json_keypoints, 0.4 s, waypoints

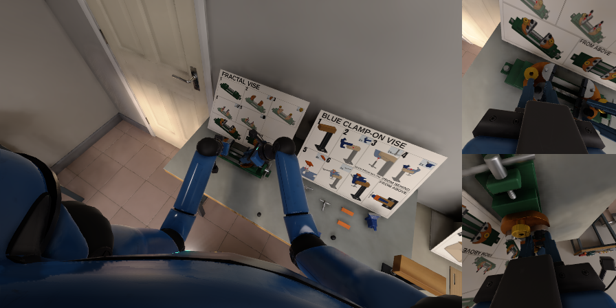R 549 56 988, 19 58 -79, -95 31 0, 24. L 586 166 989, 62 -4 -78, -6 -100 0, 22. Base. Camera 98 16 1716, 53 12 -84, 22 -97 0
{"right": {"points": [525.9, -13.5, 1082.9, 570.2, 49.1, 987.9, 527.9, 63.0, 987.8]}, "left": {"points": [511.7, 170.4, 1082.5, 585.0, 144.7, 988.7, 587.7, 187.1, 988.7]}, "base": [0.0, 0.0, 0.000]}

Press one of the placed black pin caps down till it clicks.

{"right": {"points": [525.3, -13.5, 1088.4, 568.6, 49.4, 993.4, 528.2, 62.6, 993.3]}, "left": {"points": [512.1, 170.5, 1086.1, 585.4, 144.8, 992.2, 588.0, 187.2, 992.2]}, "base": [0.1, -0.1, 0.000]}
